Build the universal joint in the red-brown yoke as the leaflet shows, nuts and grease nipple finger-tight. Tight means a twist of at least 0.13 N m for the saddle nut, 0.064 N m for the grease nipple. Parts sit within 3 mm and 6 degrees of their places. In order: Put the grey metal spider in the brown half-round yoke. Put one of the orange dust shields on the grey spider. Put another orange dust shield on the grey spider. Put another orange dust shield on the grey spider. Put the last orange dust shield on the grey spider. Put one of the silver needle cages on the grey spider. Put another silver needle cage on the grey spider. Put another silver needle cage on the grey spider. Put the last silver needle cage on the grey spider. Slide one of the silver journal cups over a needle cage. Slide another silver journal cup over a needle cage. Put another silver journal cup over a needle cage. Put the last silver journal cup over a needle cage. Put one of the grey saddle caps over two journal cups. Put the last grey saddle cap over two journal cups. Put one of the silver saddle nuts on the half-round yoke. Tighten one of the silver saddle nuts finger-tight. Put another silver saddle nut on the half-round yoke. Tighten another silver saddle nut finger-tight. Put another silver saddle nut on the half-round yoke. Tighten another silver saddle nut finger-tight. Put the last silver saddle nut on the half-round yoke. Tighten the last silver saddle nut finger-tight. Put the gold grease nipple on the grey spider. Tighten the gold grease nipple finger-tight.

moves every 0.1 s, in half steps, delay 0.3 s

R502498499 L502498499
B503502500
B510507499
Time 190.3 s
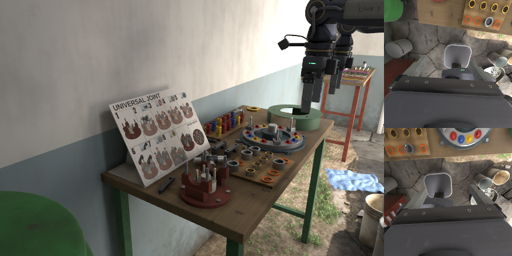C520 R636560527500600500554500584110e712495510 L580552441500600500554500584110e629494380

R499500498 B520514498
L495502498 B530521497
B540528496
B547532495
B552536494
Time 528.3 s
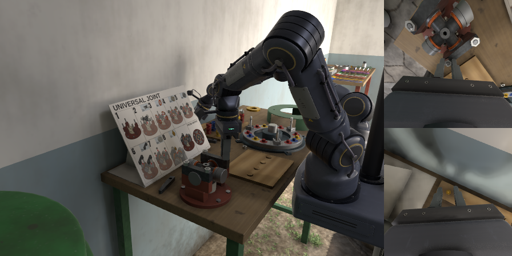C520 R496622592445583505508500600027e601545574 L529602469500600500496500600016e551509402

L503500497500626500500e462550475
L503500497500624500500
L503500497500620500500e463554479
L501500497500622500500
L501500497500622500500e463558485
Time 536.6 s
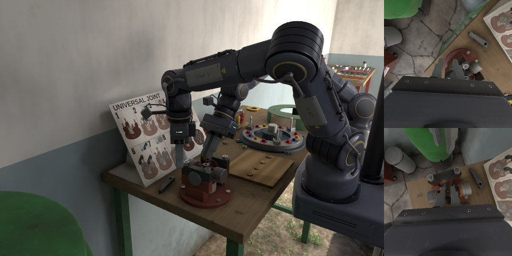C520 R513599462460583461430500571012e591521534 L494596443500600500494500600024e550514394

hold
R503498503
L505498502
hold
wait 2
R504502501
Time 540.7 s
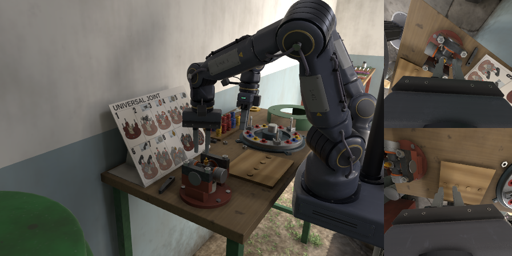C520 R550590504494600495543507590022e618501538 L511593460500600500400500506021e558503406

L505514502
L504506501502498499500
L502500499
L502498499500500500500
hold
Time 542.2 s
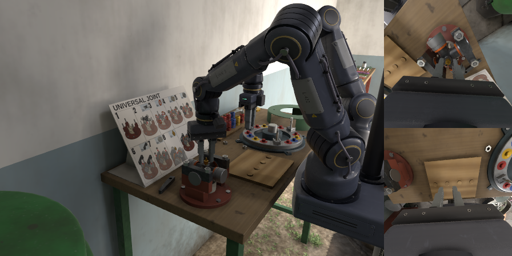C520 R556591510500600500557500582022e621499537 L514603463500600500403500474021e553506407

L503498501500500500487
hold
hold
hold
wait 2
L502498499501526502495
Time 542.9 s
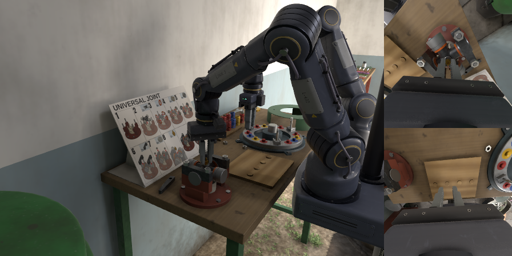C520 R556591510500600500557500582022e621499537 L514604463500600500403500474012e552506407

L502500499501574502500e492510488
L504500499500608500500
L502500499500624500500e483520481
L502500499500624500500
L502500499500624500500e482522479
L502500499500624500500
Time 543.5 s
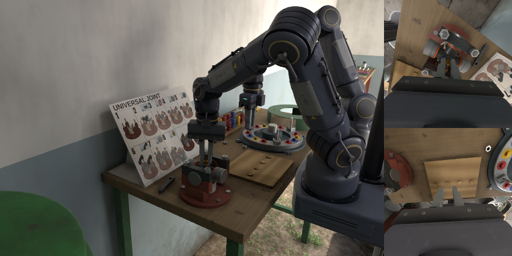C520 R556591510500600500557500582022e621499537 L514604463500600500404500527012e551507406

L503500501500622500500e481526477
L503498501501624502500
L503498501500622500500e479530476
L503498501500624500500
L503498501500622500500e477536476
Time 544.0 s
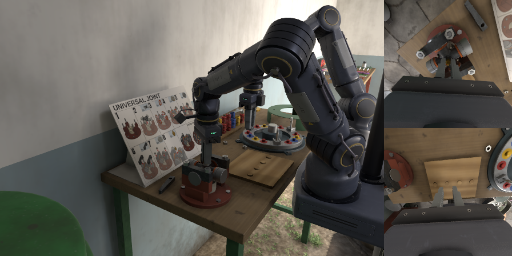C520 R556591510500600500557500582022e621499537 L514604463500600500481500598012e547512401

L503498501500622500500
L503498501502624499500e477542476
L503498501502624499500
L503498501500624500500e476546479
L503498501501622502500
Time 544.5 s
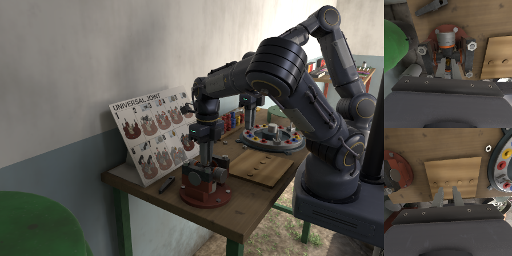C520 R556591510500600500557500582022e621499537 L514604463500600500578500562012e542520395

L503498501502622499500e477546483
L503498501500624500500
L503498501500624500500e476548487
L503498501500624500500
L503498501502624499500e480548492
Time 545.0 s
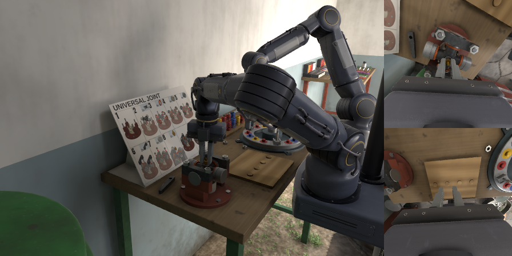C520 R556591510500600500557500582022e621499537 L514604463500600500591499459012e537531390

L504498501502624499500
L504498501500624500500e482546496
L504498501500600500500
L504498501500552500500
hold
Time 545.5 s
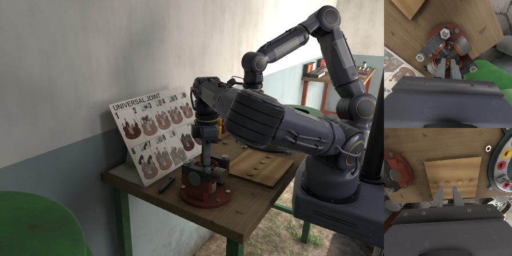C520 R556591510500600500557500582022e621499537 L514604463500600500506500400012e532542387

hold
L504498501500500500510
L504498501500500500508
hold
hold
L502498499500492500500
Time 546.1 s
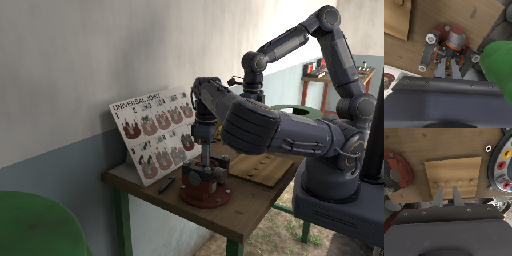C520 R556591510500600500557500582022e621499537 L514604463500600500472500404012e530547387

L502498499500450500500
L502498499500406500500e511472502
L503498501500384500500
L503498501500380500500e515462505
L503498501500376500500
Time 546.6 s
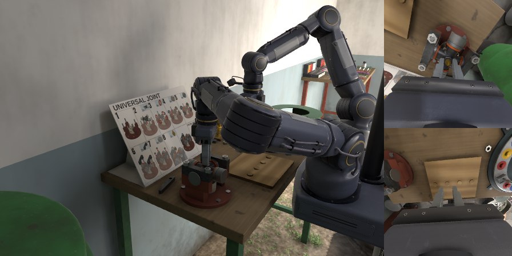C520 R556591510500600500557500582022e621499537 L514604463500600500485500401020e531545387

L503498501500376500500e516460509
L503498501500378500500
L503498501498378501500e518460515
L504498499498376501500
L502498499500378500500e521460516
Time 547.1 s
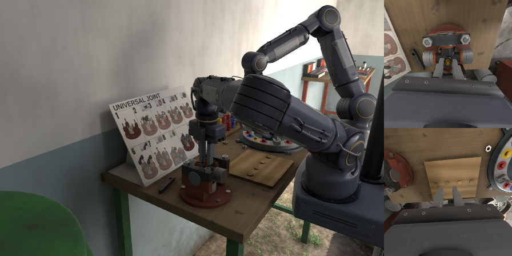C520 R556591510500600500557500582022e621499537 L514604463500600500579500439020e535535389

L502498499500376500500
L503498501500376500500e519462519
L503498501500376500500
L503498501500376500500e520466521
L503498501500376500500
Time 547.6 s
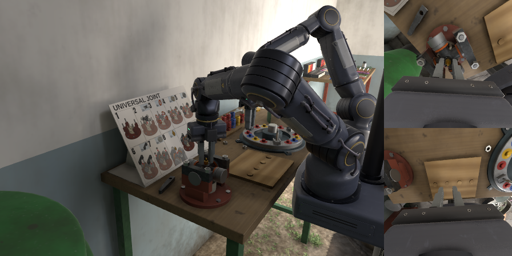C520 R556591510500600500557500582022e621499537 L514604463500600500591500541020e541524393

L504498501500376500500e518470521
L504496501500378500500
L502498499500380500500e516476520
L502498499498378501500
L503498501498378501500e511482519
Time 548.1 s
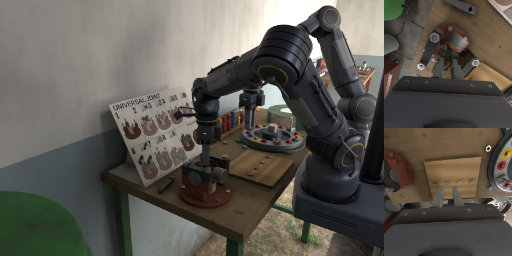C520 R556591510500600500557500582022e621499537 L514604463500600500504500600020e546515399

L503498501500376500500
L503498501500378500500
L502498499500376500500e512484517
L503498501501384502500
L504498499500424500500
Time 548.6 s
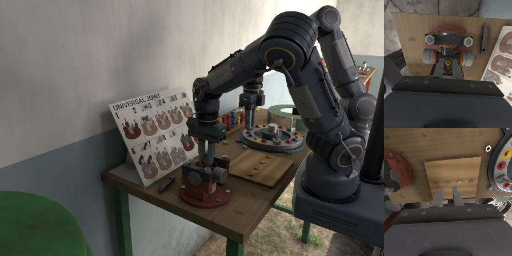C520 R556591510500600500557500582022e621499537 L514604463500600500414500551020e550509404

hold
L502498499
hold
L503498501501500502488
hold
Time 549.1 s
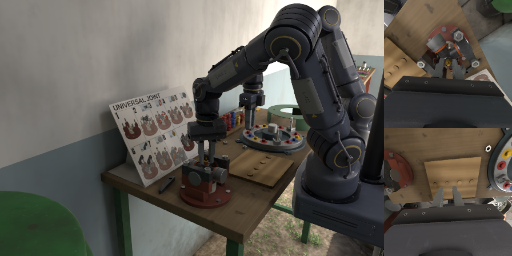C520 R556591510500600500557500582022e621499537 L514604463501600500403501476020e552506407

hold
hold
hold
hold
L504498499498508501495
L504498499498548501500e490510491
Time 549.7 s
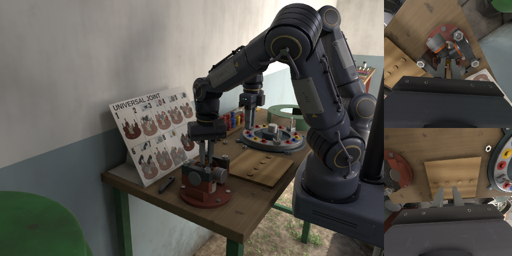C520 R556591510500600500557500582022e621499537 L514604463500600501403500476012e553506407

L502498499500594500500
L502500499500620500500
L503500501500624500500e483520483
L502500499500622500500
L502500499500626500500e481524477
L502500499500624500500
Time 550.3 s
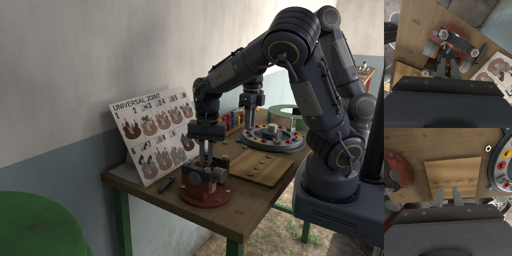C520 R556591510500600500557500582022e621499537 L514604463500600500405500530012e551508405

L502500499500622500500e479528478
L503500501500624500500
L503500501500624500500e477534476
L503500501500624500500
L503500501500626500500e476540474
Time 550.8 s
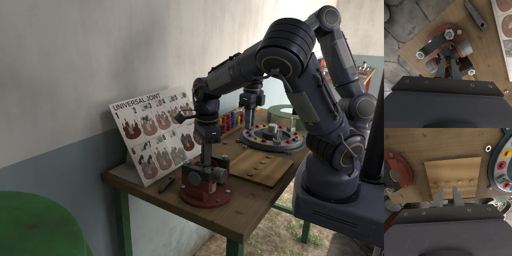C520 R556591510500600500557500582022e621499537 L514604463500600500482500598012e547513400

L503500501500624500500
L503500501500624500500e475544477
L503500501500622500500
L503500501502622499500e476546479
L503500501502624499500
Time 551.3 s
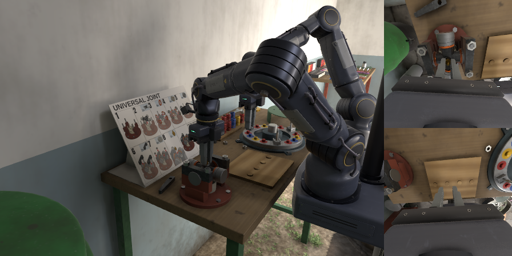C520 R556591510500600500557500582022e621499537 L514604463500600500580500560012e542522394

L503500501500626500500e477548483
L503500501501624502500
L503500501500622500500e479546488
L503500501500624500500
L504500501500624500500e480548492
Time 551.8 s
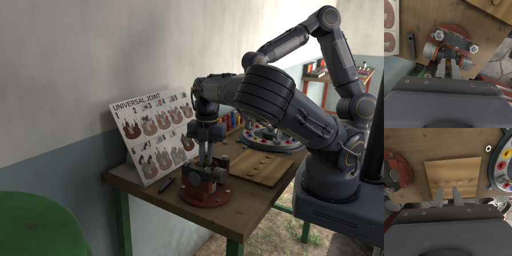C520 R556591510500600500557500582022e621499537 L514604463500600500590500456012e536533389

L504500501502622499500
L504500501502616499500
L504500501500576500500e489526498
L504500501500532500500
hold
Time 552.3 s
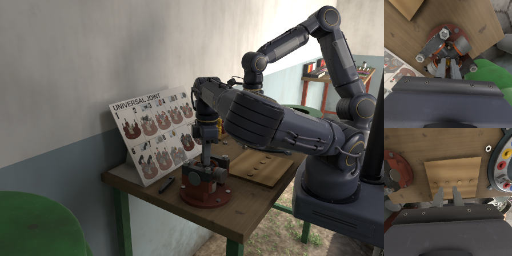C520 R556591510500600500557500582022e621499537 L514604463500600500504500400012e531544387

hold
L504498501500498500510
L504498501500498500508
hold
hold
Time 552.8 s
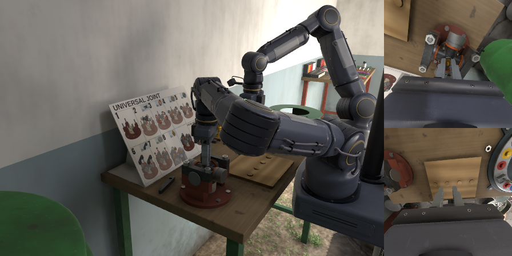C520 R556591510500600500557500582022e621499537 L514604463500600500470500405012e530547387

hold
hold
L502500499500492500500
L502500499500452500500
L503498501500408500500e511472502
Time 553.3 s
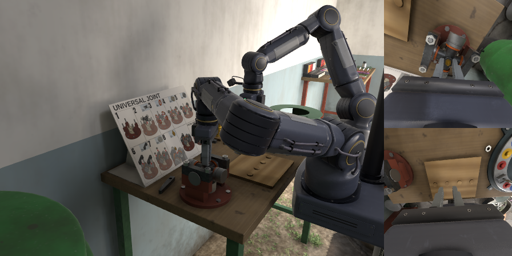C520 R556591510500600500557500582022e621499537 L514604463500600500470500404020e530547387

L503496501500380500500
L503498501500378500500e515462507
L502498499498374501500
L503498501500378500500e516460509
L503496501500378500500
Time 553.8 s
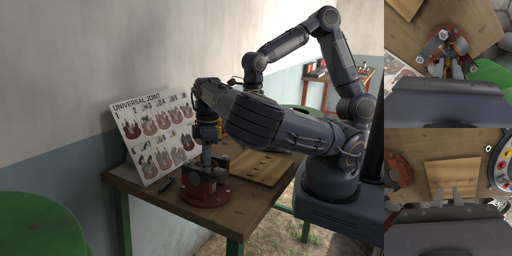C520 R556591510500600500557500582022e621499537 L514604463500600500523500403020e532542387

L503498501500378500500e517460513
L503498501500378500500
L502498499500376500500e519460517
L502498499500374500500
L503498501500378500500e519464519
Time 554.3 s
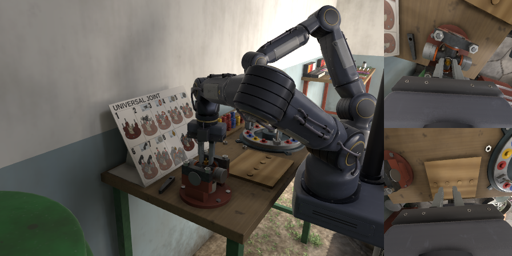C520 R556591510500600500557500582022e621499537 L514604463500600500597500476020e537531390

L504498501500376500500
L503498501500376500500e518466521
L502498499500376500500
L502498499500378500500e516472522
L504498501500376500500
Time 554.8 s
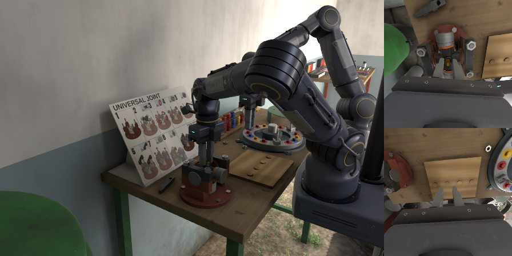C520 R556591510500600500557500582022e621499537 L514604463500600500566500575020e543520395

L503498501500378500500e514476523
L503498501500376500500
L502498499500376500500e514482521
L503498501500378500500
L502498499500378500500
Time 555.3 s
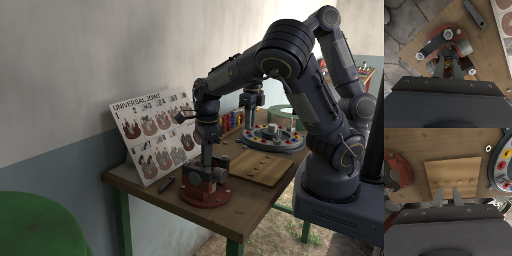C520 R556591510500600500557500582022e621499537 L514604463500600500464500593020e548512401

L503496501500376500500e510484518
L504498501500384500500
L504498499500424500500
hold
L503498501500496500500
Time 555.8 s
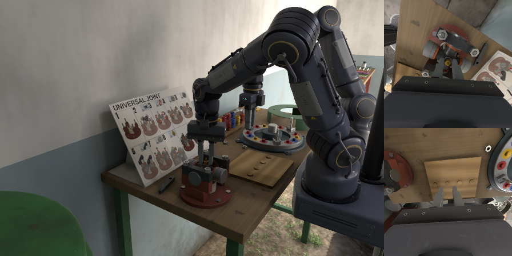C520 R556591510500600500557500582022e621499537 L514604463500600500401500511020e551507406

hold
hold
L502498499498500501488
hold
hold
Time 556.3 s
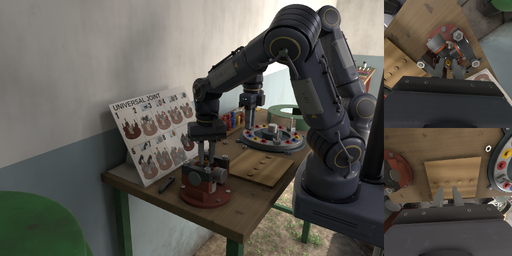C520 R556591510500600500557500582022e621499537 L514604463500600500403500478020e552506407

hold
L503500501500508500500
L503500501500550500500
L503500501502594499495e490514482
L502500499502618499500
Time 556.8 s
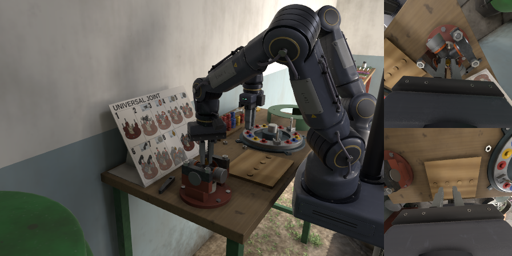C520 R556591510500600500557500582022e621499537 L514604463500600500402500478012e552506407

L502500499500622500500e486520477
L503500501501624502500
L503500501500626500500e481524477
L503500501500626500500
L503500501500622500500e481528475
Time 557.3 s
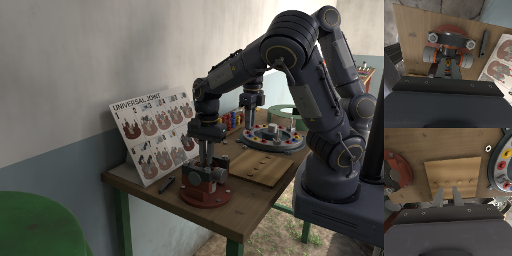C520 R556591510500600500557500582022e621499537 L514604463500600500420500560012e550509404

L503500501500622500500
L503500501500622500500e478534474
L503500501500626500500
L503500501500622500500e477538476
L503500501500622500500
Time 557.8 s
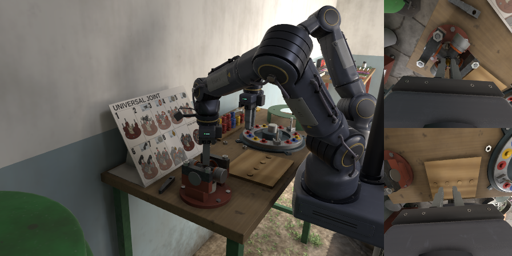C520 R556591510500600500557500582022e621499537 L514604463500600500517500599012e546515399

L503500501500624500500e475544477
L503500501500624500500
L503500501500626500500e474548481
L503500501500624500500
L503500501500622500500e478546485
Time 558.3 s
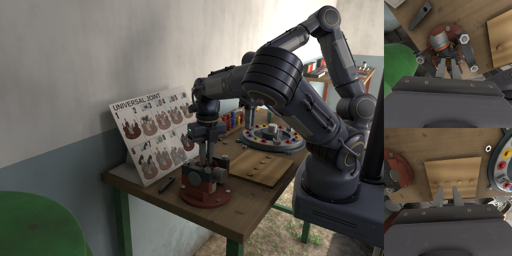C520 R556591510500600500557500582022e621499537 L514604463500600500595500531012e540524393

L503500501500626500500
L503500501500622500500e479548488
L503500501500624500500
L504500501500624500500e480548492
L504500501500622500500
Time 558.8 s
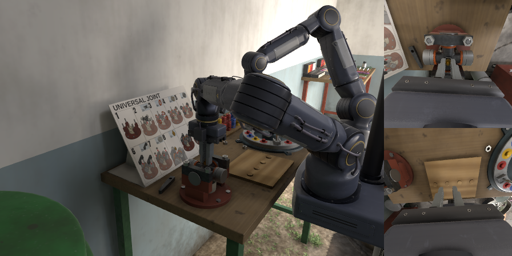C520 R556591510500600500557500582022e621499537 L514604463500600500571500429012e535535389

L504500501500618500500e484540497
L504500501500574500500
L504500501500532500500
hold
hold
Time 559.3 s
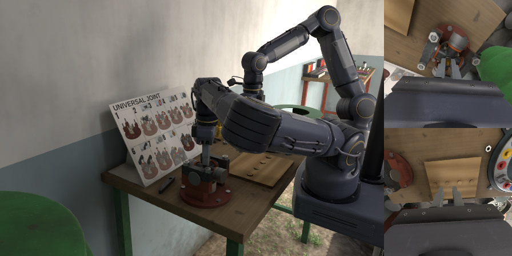C520 R556591510500600500557500582022e621499537 L514604463500600500474500403012e531546387

L504500501499498498510
L504500501500498500508
L504500501500500500500
L502498499
L502498499500492500500
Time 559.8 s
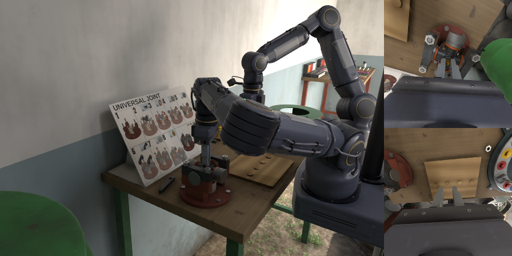C520 R556591510500600500557500582022e621499537 L514604463500600500469500405012e530547387

L503498501500450500500e503488503
L503498501500404500500
L503498501500380500500e513462506
L502498499500374500500
L503498501500372500500e516460509
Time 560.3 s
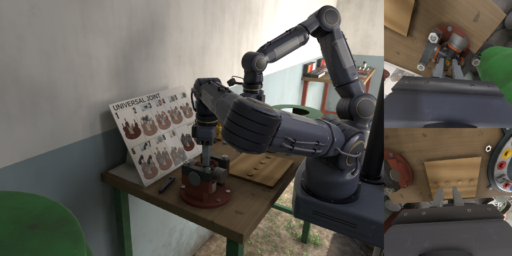C520 R556591510500600500557500582022e621499537 L514605463500600500491500400020e531546387

L503498501500374500500
L503498501500374500500e517458513
L502496499500374500500
L504498499500372500500e519458517
L502498499498372501500
